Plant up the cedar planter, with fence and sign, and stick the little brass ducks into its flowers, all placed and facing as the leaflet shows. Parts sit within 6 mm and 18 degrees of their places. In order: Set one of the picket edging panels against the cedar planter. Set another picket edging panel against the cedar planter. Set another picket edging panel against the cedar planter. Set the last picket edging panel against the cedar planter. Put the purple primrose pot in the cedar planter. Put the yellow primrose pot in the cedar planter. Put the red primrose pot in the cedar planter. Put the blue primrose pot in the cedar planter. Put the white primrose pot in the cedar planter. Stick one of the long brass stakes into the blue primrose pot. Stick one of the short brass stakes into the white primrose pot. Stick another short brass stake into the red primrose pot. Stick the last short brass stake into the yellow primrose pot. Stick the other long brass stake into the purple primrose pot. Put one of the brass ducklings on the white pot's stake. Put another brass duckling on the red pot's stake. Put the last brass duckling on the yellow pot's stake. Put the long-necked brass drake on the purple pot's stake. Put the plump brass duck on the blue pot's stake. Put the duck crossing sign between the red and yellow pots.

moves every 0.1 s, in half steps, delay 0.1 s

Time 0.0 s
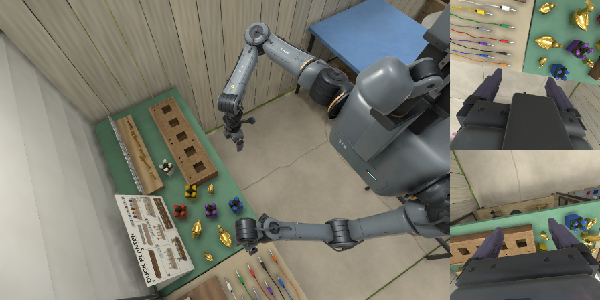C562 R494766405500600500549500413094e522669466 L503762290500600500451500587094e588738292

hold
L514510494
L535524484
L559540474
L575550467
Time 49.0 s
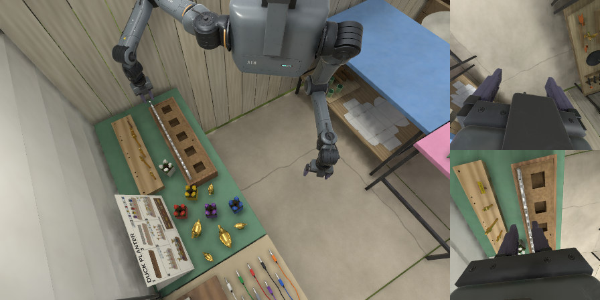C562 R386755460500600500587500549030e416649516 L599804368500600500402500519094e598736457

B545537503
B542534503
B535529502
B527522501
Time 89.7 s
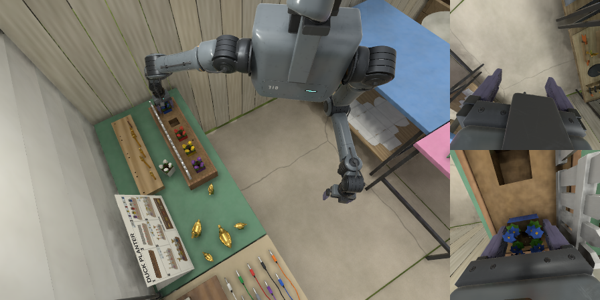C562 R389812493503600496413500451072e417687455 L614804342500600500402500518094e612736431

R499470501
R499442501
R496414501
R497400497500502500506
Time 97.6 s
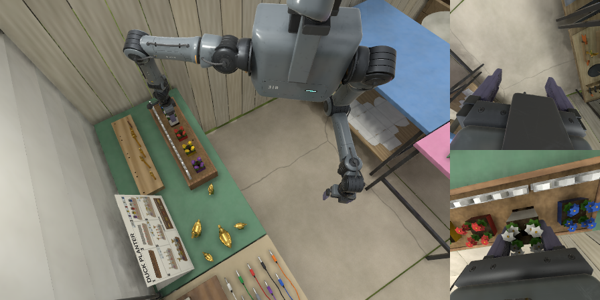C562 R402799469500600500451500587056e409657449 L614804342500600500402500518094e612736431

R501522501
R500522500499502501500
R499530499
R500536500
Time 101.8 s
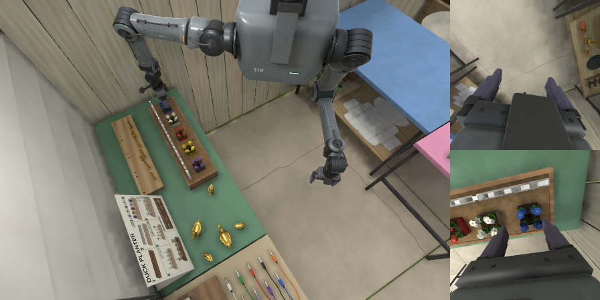C562 R391793492500600499452501588072e397650474 L602804364500600500402500518094e600736454

R493480487500500500464
R483460472
R465458449
R454468427
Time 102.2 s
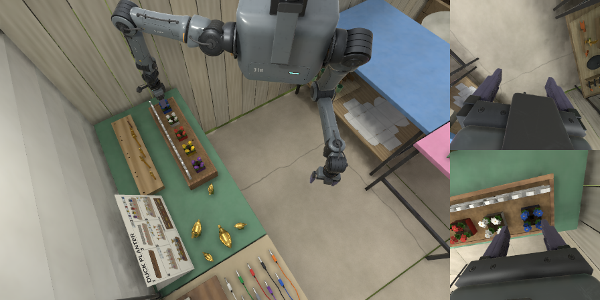C562 R386786486500600499452501588051e399642476 L602804364500600500402500518094e600736454

R449476414
R447480414
R447482414
R447482414
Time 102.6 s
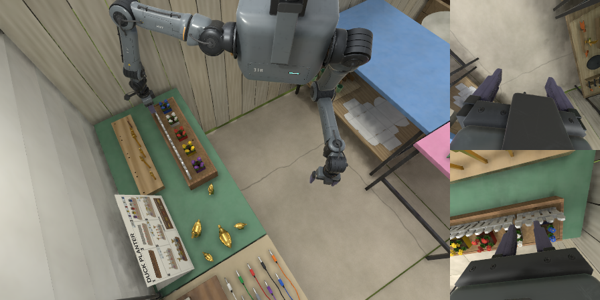C562 R375781467500600499452501588036e399640475 L602804364500600500402500518094e600736454

R447484414503498500500
R447484414
R447482414
R448484416
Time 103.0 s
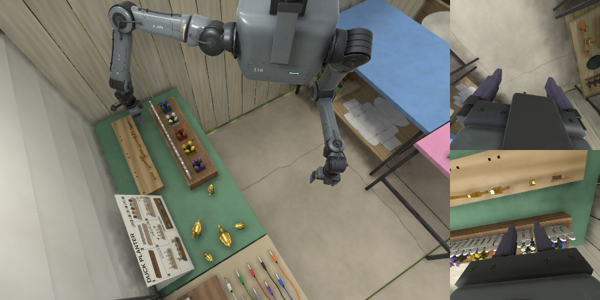C562 R362777448500600500451500587036e397644472 L602804364500600500402500518094e600736454

R451486421
R458492431
R473504456
R487516479
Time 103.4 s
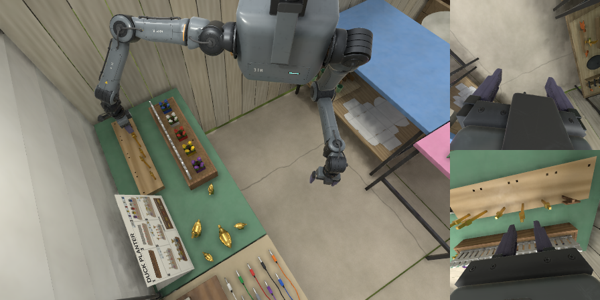C562 R353776434500600500451500587036e396653467 L602804364500600500402500518094e600736454

R496516493
R499510499
R499504501
R500502500
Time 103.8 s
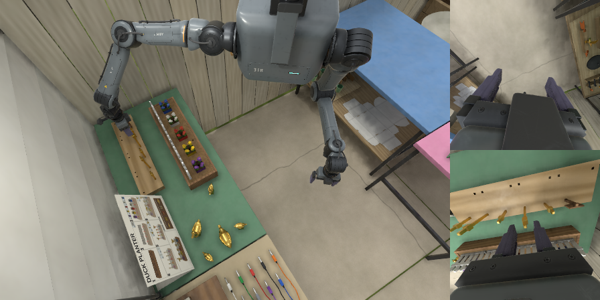C562 R353778433500600500452500587036e396655465 L602804364500600500402500518094e600736454

hold
hold
R504520501
R509540503
R509554503
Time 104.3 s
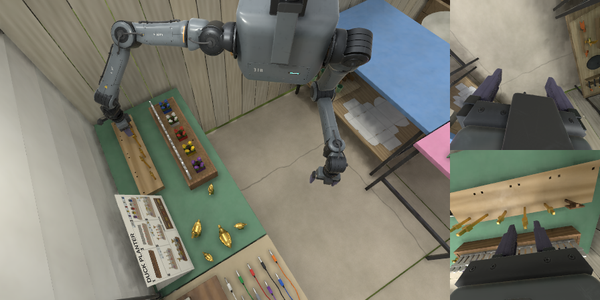C562 R353781433500600500451500587036e395658464 L602804364500600500402500518094e600736454

R501558501500500500464
R499548501
R500532500
R499514501
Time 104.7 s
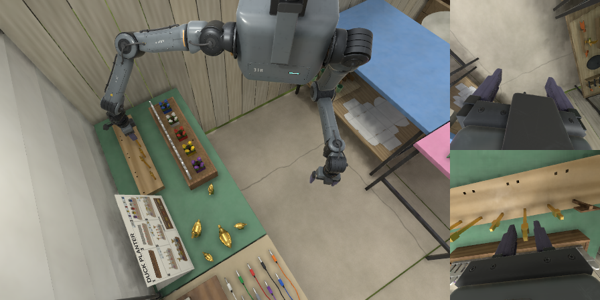C562 R354793433500600500451500587036e396667461 L602804364500600500402500518094e600736454

hold
hold
R500500500
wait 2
R500476500
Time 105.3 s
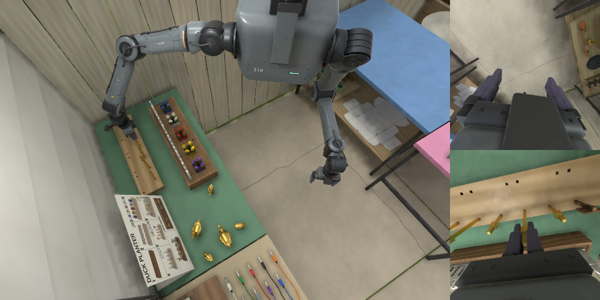C562 R354794433500600500451500587013e396667461 L602804364500600500402500518094e600736454

R500450500
R500434506
R509430514
R522432538500500500500
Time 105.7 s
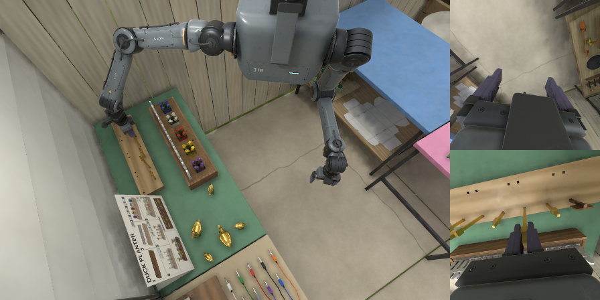C562 R354783434500600500451500587013e396655466 L602804364500600500402500518094e600736454

R536438560500500503500e513414547
R549442570499500507500
R555444567500500511500
R556446566502500516500
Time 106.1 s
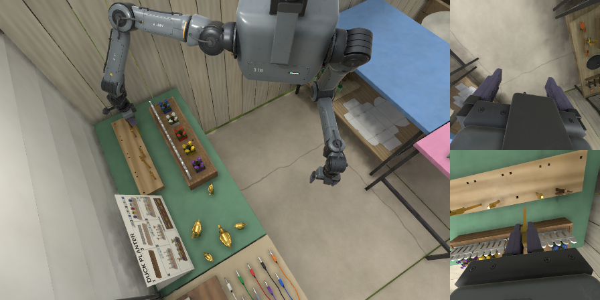C562 R363769447495600500451498587013e400635476 L602804364500600500402500518094e600736454

R557446562502500518500
R560446562503500520500
R560446562504500518500
R557456567504500513500e543442531
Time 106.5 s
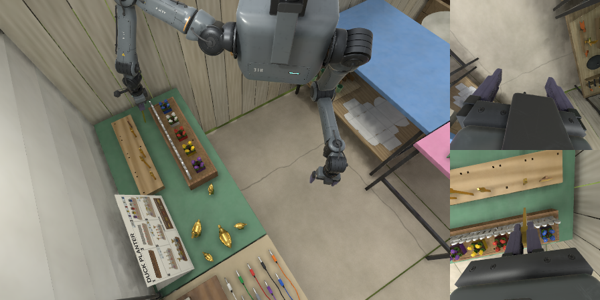C562 R377757461480598502453489587013e410617483 L602804364500600500402500518094e600736454

R553468577506500506500e540454528
R546484587504500496500
R535500593503500486500
R517522586497500475500
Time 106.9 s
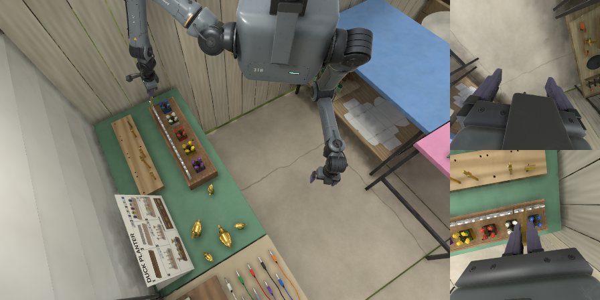C562 R388751478479598505453485587013e416610488 L602804364500600500402500518094e600736454

R499544572493500470500
R494562552493500476500
R495570534496500484500
R499556516499500493500e475554500
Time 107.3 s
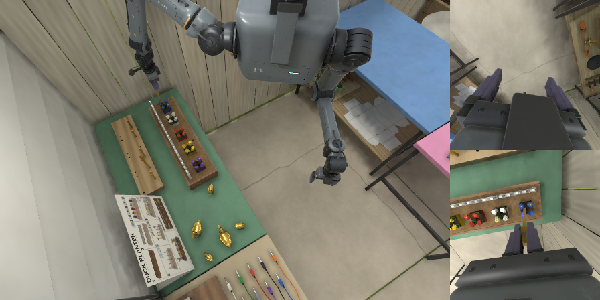C562 R388762493498600500451499587013e410621488 L602804364500600500402500518094e600736454

R499534504
R499518501
R499510501
hold
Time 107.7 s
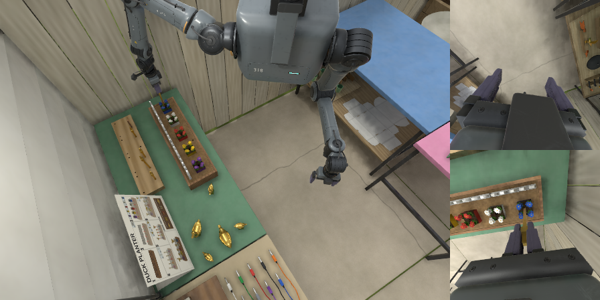C562 R388770494500600500451500587013e407626488 L602804364500600500402500518094e600736454

hold
hold
R500504500501502496500
R500510500503502491500
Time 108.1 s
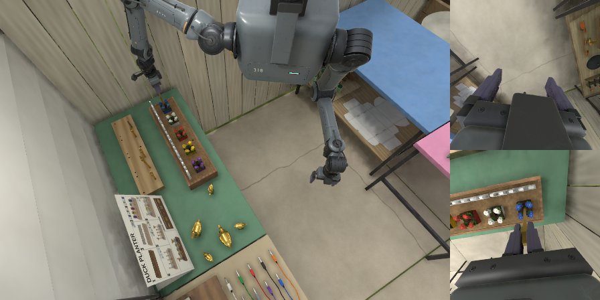C562 R388770494501600500452500588013e407627488 L602804364500600500402500518094e600736454

R500514500
R499518501
R500522500
R500526500
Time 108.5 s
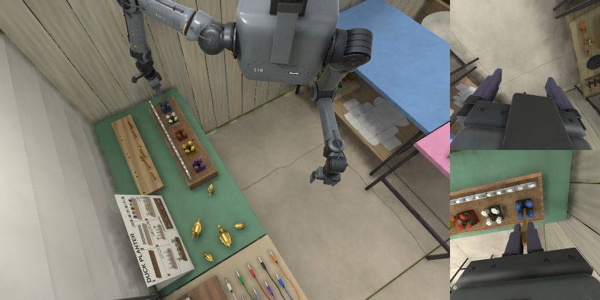C562 R388775494504600501452501588013e405631486 L602804364500600500402500518094e600736454

R500532500
R500536500
R500532500
R500526500
